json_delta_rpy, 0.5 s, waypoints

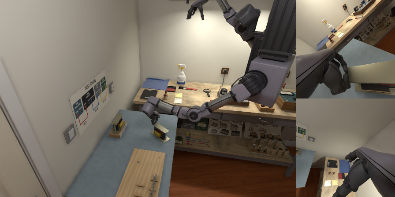R 555 -37 1726, 0 0 -100, 100 0 0, 96, tips 15 -12 123, 26 105 124, 5 106 125, -16 106 122, -40 102 103. L 586 380 992, 1 0 -100, -34 94 0, 0, tips 15 -34 108, 21 -53 110, 5 -45 63, -12 -43 56, -28 -40 51. Base. Camera -133 1225 1857, 59 -63 -50, -74 -67 -2

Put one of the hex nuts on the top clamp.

{"right": {"position": {"x": 0.0, "y": 0.0, "z": 0.1}}, "left": {"position": {"x": 0.4, "y": -1.5, "z": -1.0}, "rotation": {"roll": -0.3, "pitch": 0.9, "yaw": 13.1}, "grip": 0.02, "thumb": {"thumb_x": 0.0, "thumb_y": 1.0, "thumb_z": 0.0}, "index": {"index_x": 0.0, "index_y": -0.9, "index_z": 0.0}, "middle": {"middle_x": 0.0, "middle_y": 0.0, "middle_z": -0.1}, "ring": {"ring_x": 0.0, "ring_y": 0.0, "ring_z": 0.8}, "little": {"little_x": 0.0, "little_y": 0.0, "little_z": -0.1}}, "base": {"forward": -0.1, "left": 0.2, "turn_left": 0.0}}
